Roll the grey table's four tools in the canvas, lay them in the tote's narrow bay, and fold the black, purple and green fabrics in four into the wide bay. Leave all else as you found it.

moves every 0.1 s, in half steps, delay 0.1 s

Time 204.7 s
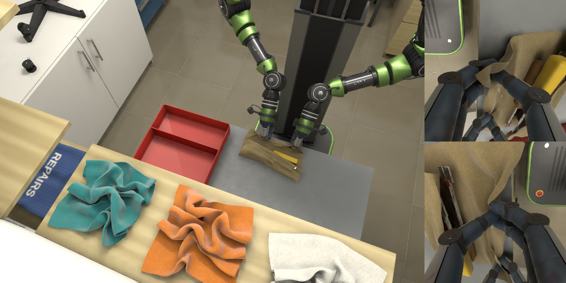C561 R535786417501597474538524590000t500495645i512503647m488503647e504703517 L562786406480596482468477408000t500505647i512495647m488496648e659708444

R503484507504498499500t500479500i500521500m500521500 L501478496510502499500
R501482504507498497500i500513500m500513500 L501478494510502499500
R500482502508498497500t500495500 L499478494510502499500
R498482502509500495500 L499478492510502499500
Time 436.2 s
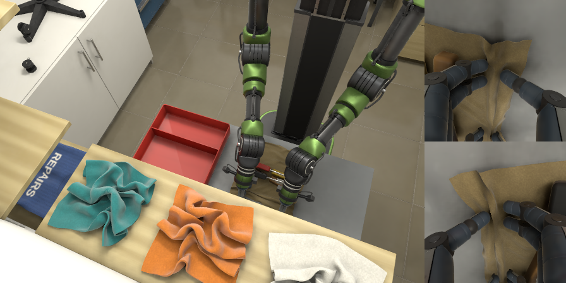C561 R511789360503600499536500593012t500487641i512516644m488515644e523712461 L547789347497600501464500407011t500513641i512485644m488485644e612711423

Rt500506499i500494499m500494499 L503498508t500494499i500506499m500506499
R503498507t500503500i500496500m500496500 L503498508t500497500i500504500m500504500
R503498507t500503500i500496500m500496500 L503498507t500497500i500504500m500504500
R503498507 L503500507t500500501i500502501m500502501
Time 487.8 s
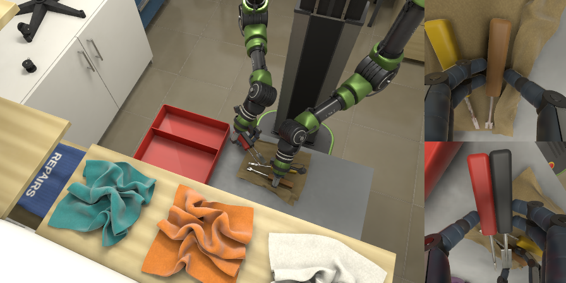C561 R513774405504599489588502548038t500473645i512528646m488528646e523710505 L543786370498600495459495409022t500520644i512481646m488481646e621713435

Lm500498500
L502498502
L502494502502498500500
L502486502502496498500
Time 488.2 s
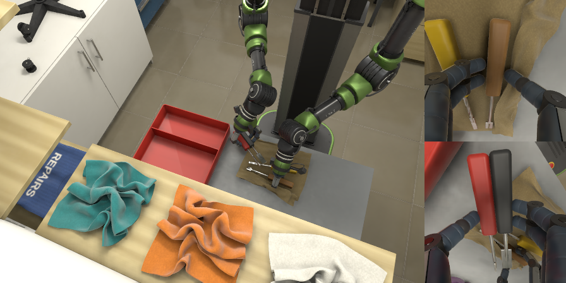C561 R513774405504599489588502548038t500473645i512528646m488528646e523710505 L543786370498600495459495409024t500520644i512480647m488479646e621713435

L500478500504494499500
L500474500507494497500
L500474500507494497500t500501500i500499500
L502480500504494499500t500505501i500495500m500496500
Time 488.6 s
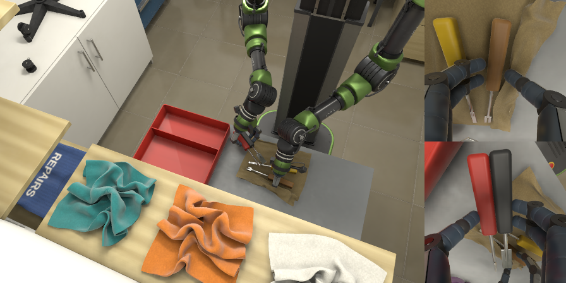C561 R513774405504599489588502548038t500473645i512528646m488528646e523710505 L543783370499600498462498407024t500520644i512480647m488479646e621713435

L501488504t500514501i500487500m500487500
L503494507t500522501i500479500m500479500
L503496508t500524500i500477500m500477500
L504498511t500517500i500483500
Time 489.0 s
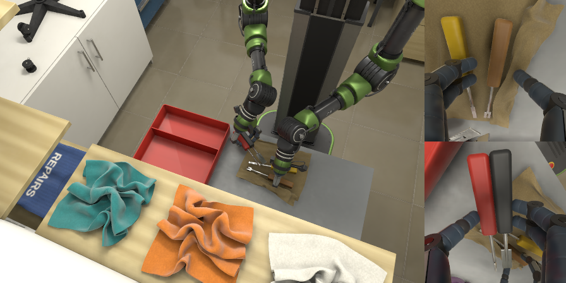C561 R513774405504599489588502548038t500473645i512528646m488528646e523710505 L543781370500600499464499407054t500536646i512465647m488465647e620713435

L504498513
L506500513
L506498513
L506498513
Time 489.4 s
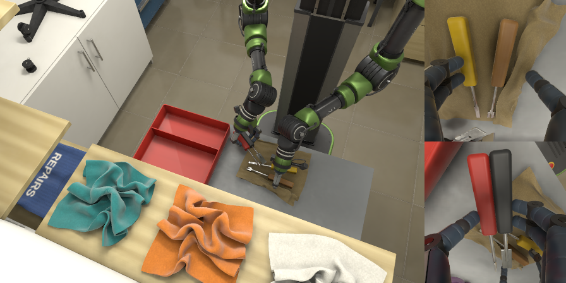C561 R513774405504599489588502548038t500473645i512528646m488528646e523710505 L544781372500600499464499407079t500549646i512453647m488453646e621713435

L506498513
L506498513
L504498513
L504498513
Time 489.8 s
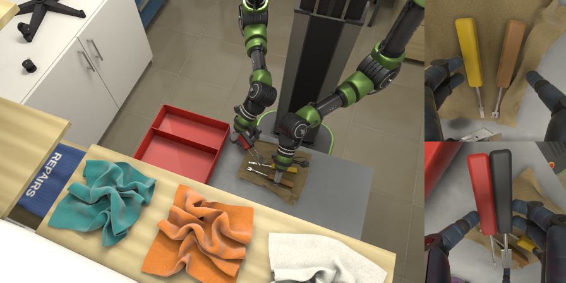C561 R513774405504599489588502548038t500473645i512528646m488528646e523710505 L544781374500600499464499407079t500549646i512453647m488453646e623714437

L504498511
L505498509
hold
hold
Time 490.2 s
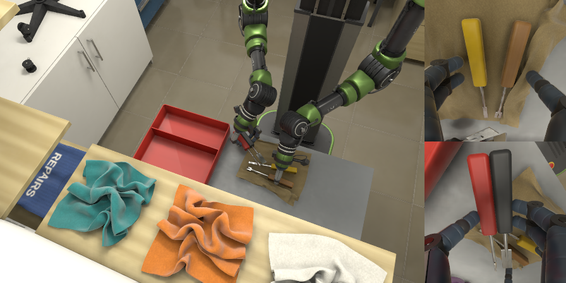C561 R513774405504599489588502548038t500473645i512528646m488528646e523710505 L545781376500600499464499407079t500549646i512453647m488453646e624714437

L502502502
L502508502
L502514502
L500518500
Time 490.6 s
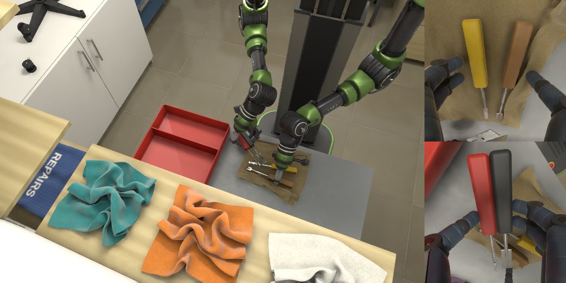C561 R513774405504599489588502548038t500473645i512528646m488528646e523710505 L545782376500600499464499407079t500549646i512453647m488453646e624714437

L500520500
L502520502
L502516502
L502514502
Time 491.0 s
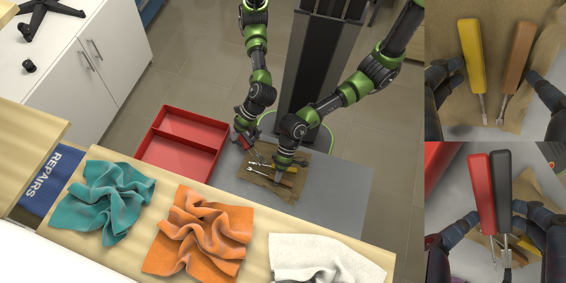C561 R513774405504599489588502548038t500473645i512528646m488528646e523710505 L545785376500600499464499407079t500549646i512453647m488453646e624714437

hold
hold
hold
hold
hold
hold
hold
hold
hold
hold
hold
hold
Ri500481494
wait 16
L502498502t500498500i500501500m500502500
L502498502498500502500t500491500i500506500m500507500
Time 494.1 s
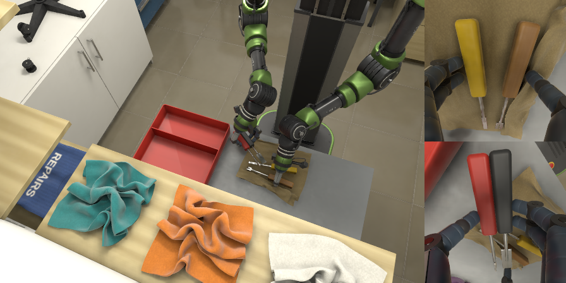C561 R513774405504599489588502548038t500472645i512528646m488528646e523710505 L545787376500600499464499407079t500549646i512453647m488453646e623714437

Lt500495500i500505500m500505500
L502498502t500496500i500505500m500505500
L502498502498500500500t500496500i500503500m500504500
Lt500489498i500508499m500509499
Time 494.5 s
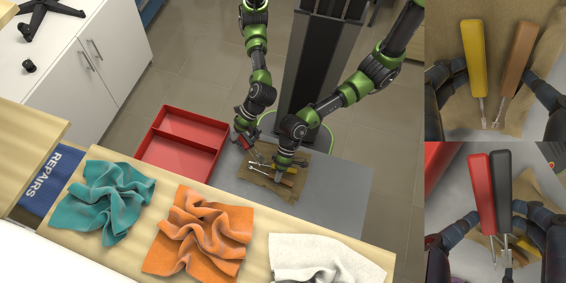C561 R513774405504599489588502548038t500472645i512528646m488528646e523710505 L545787376499600499464498407068t500543646i512457647m488458646e624714437

Lt500481497i500514499m500514499
Lt500476494i500520497m500519497
Lt500505501i500499500m500498500
Lt500513503m500492501
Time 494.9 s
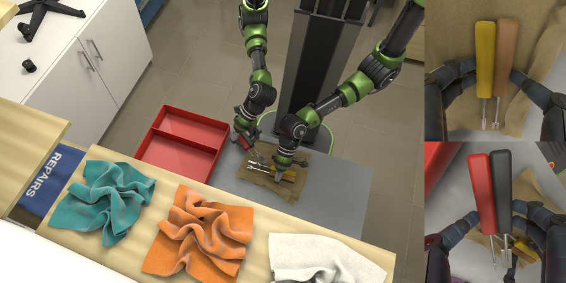C561 R513774405504599489588502548038t500472645i512528646m488528646e523710505 L545787376499600498464498407040t500526643i512469646m488470646e624714437

Lt500515503i500492501m500491501
Lt500507501i500496501m500495501
Lt500501500m500499500
Lt500495500i500504500m500504500
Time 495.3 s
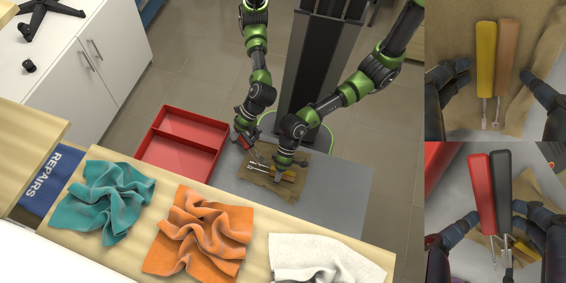C561 R513774405504599489588502548038t500472645i512528646m488528646e523710505 L545787376499600498464498407062t500541646i512462647m488462647e624714437

hold
Lt500497500i500503500m500503500
Lt500490498i500509499m500509499
Lt500496499i500503500m500503500
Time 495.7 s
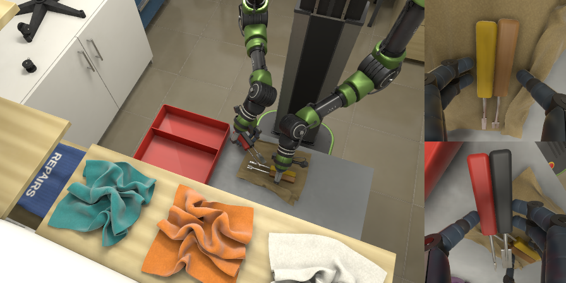C561 R513774405504599489588502548038t500473645i512528646m488528646e523710505 L545787376499600498464498407054t500536646i512466647m488465647e624714437

Lt500489498i500509499m500508499
Lt500499500i500501500m500501500
Lt500493499i500507499m500506499
Lt500489497i500510498m500509498
Lt500482494i500515496m500514496
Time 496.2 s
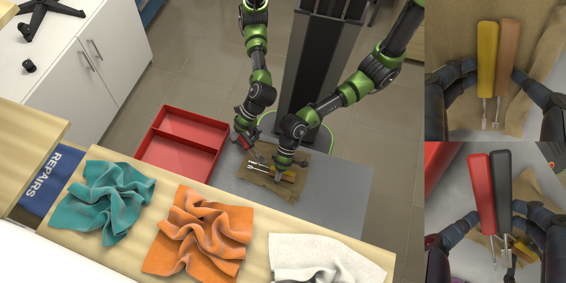C561 R513774405504599489588502548038t500472645i512528646m488528646e523710505 L545787376499600498464498407042t500529645i512470646m488470646e624714437

Lt500480493i500517495m500516496
Lt500479493i500519495m500518496
hold
hold
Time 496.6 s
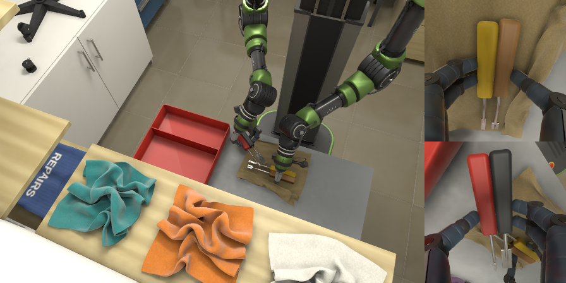C561 R513774405504599489588502548038t500472645i512528646m488528646e523710505 L545787376499600498464498407038t500527644i512472646m488472646e624714437

Li500518495
Lt500480494m500517495
Lt500481494i500517495m500516495
Lm500516496
Lt500482495
hold
Li500516496m500515496
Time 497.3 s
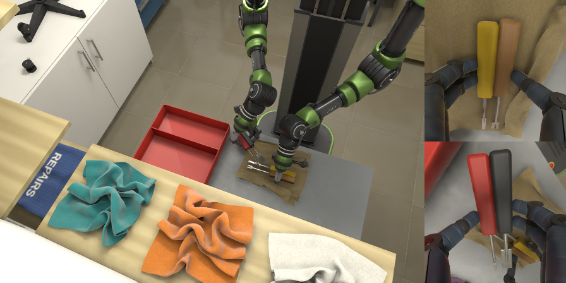C561 R513774405504599489588502548038t500472645i512528646m488528646e523710505 L545787376499600498464498407038t500527644i512472646m488472646e624714437

hold
hold
Lt500482495
hold
hold
Lt500483495i500515496m500514496
hold
hold
hold
hold
hold
hold
hold
hold
hold
hold
hold
hold
hold
Rt500522493
hold
hold
hold
hold
hold
hold
hold
hold
hold
hold
hold
hold
hold
hold
hold
hold
hold
Lt500486496i500513497m500512497
Lt500481494i500517495m500516495
Lt500479493i500518495m500517495
Lm500518495
hold
Lt500479493
Li500518495
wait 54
Lt500485496i500513497m500513497
L502496502t500496499i500504499m500504499
Lt500501500i500499500m500499500
Lt500502500i500498500m500498500
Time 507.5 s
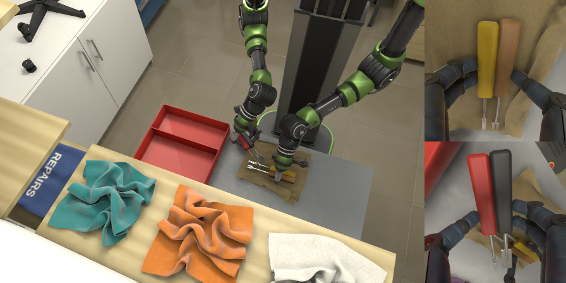C561 R513774405504599489588502548038t500473645i512528646m488528646e523710505 L545786376499600498464498407040t500528644i512472646m488472646e624714437

Lt500503500i500497500m500497500
Lt500504500i500495500m500496500
Lt500505500m500496500
Lt500504501
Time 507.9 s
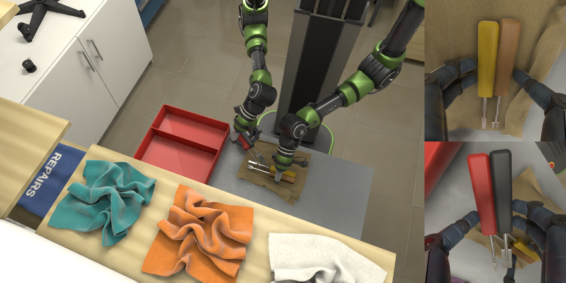C561 R513774405504599489588502548038t500473645i512528646m488528646e523710505 L545786376499600498464498407047t500532644i512468647m488468646e624714437

hold
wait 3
R502500502 L502494500
R502504502500504500500 L502482500
R502508500500506500500 L506468501502500500500
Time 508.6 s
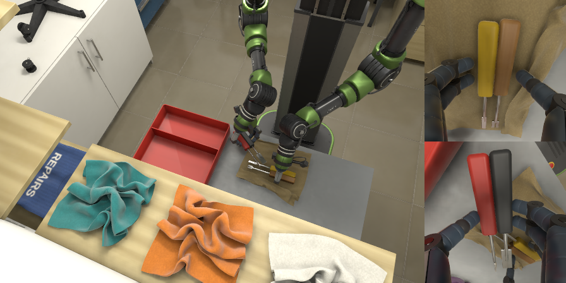C561 R513774405504599489588502548038t500473645i512528646m488528646e523710505 L545786376499600498464498407052t500535645i512466646m488466646e624714437

R502506500500512500500 L518458503504498501500
R500504500500516500500 L532454501506496501500
R502502500500520500500 L548464501508492503500
R502502500498520498500 L563476501509490505500
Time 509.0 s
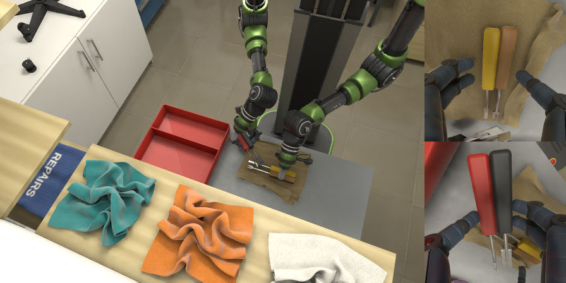C561 R513776405503599489591502541038t500473645i512528646m488528646e523710504 L549779376499600500466500406052t500535645i512466646m488466646e627714439

R502502500498520498500 L570488502509488505500
R502500500498520500500 L572492503509488507500
R502500500498520500500 L570492502507488507500
R502500500500520500500 L570492502507488507500
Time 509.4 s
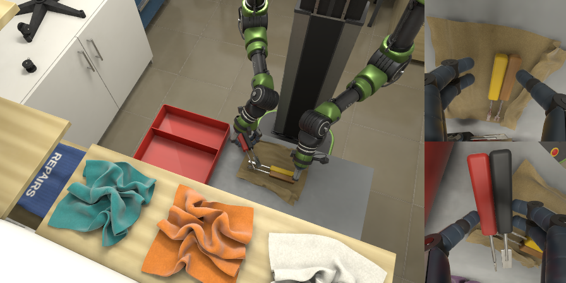C561 R513776404502599487596502529038t500473645i512528646m488528646e523711502 L560776376494600506472504404052t500535645i512466646m488466646e633713444

R500502500500520498500 L570492502507488505500
R500502500500520498500 L572494503509488505500
R500500500498520498500 L572496503509488505500
R502500500498520498500 L570500502510490503500
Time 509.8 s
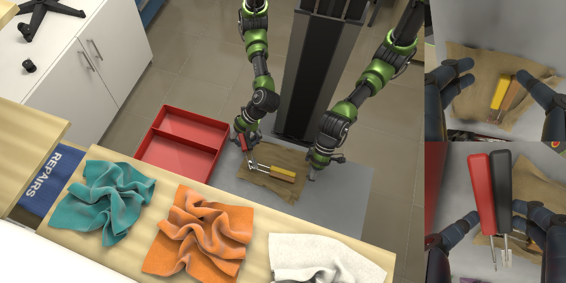C561 R513777404502599487598501517038t500473645i512528646m488528646e522711500 L573775376490599511479508403052t500535645i512466646m488466646e638712451

R502500500498520500500 L570502502508490503500
R500502500500520500500 L570502502508488503500
R500500500500520500500 L570502502510488503500
R500500500500520498500 L570504502510488503500
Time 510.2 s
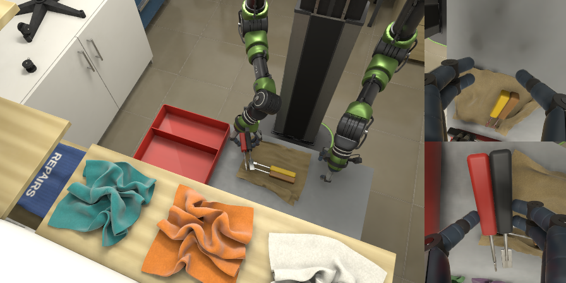C561 R513777404501599486600500505038t500473645i512528646m488528646e522712498 L585775376486598515486513402052t500535645i512466646m488466646e639711458

R502500500498520498500 L570504502510488501500
R500500500498518498500 L568504502508488501500
R500500500500516498500 L556502502506492501500
R500500500500512500500 L542502504506494501500
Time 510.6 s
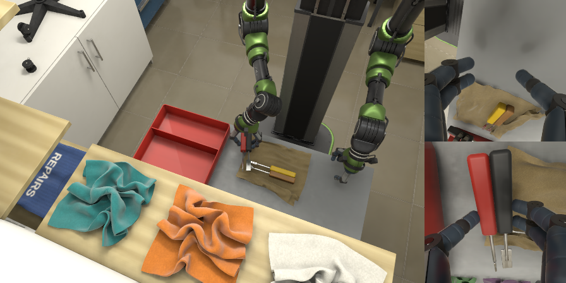C561 R513777403500599485600499493038t500473645i512528646m488528646e523712496 L598776376483597520493519402052t500535645i512466646m488466646e636710463

hold
L510500501
hold
hold
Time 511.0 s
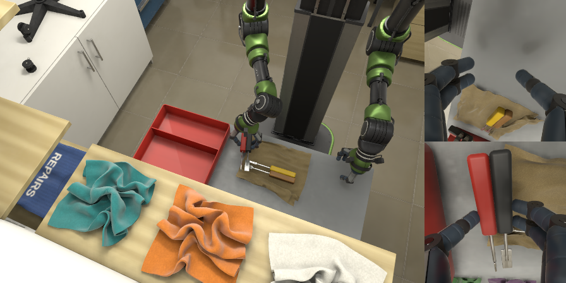C561 R513778403499599485599499489038t500473645i512528646m488528646e523712495 L602777376483596522494521402052t500535645i512466646m488466646e634710464

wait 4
R502492502 L500492502
R502480502e500482500 L500480502e500482502
R500462502e500464500 L500462502e500464502
R500448502e500450500 L502450502e500450502
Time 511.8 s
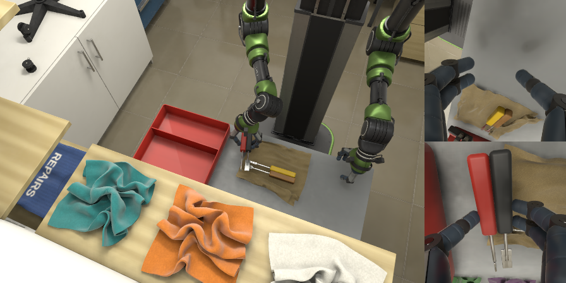C561 R513776403499599485599499489038t500473645i512528646m488528646e523712495 L601775376483596522494521402052t500535645i512466646m488466646e634710464

R500446502e500448500 L502448502e500448502
R502456502e500452500 L502456502e500450500
R500472502e500468500 L500472500e500468500
hold
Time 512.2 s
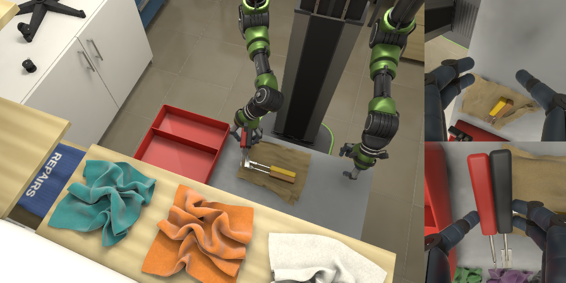C561 R513768403499599485599499489038t500473645i512528646m488528646e523703495 L602767376483596522494521402052t500535645i512466646m488466646e634701464

R500496500
hold
hold
hold
